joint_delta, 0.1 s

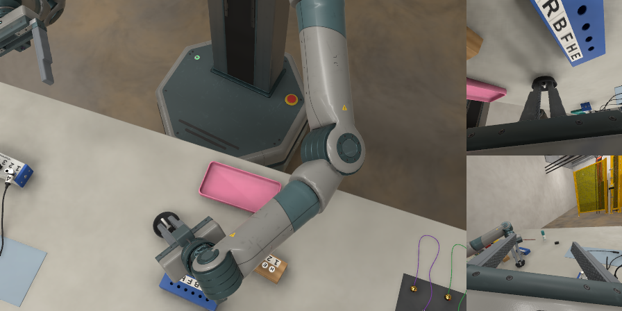R joints 28 27 -8 134 -125 62 25, 617 -118 229, 70 71 -7, 63 -67 -39, 128. L joints 64 35 -48 64 -76 102 95, 668 223 24, -26 -64 -72, 93 -38 0, 16. Torso joints 634. Camera 885 521 1102, -36 -22 -91, -48 88 -2

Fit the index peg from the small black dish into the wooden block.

L501499500498500501499495
